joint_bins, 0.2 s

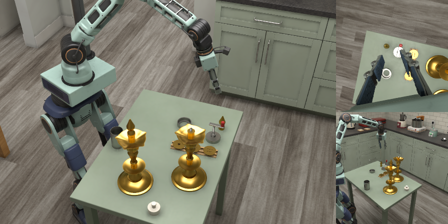R joints -56 39 -48 83 45 59 -51, 579 300 1094, 19 24 -95, 76 -64 -1, 46. Torso joints 407. Base. Camera 1359 -853 2132, -51 56 -65, 74 67 -1

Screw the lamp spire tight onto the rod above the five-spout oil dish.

128 128 128 128 128 128 128 85 128 139 117 128
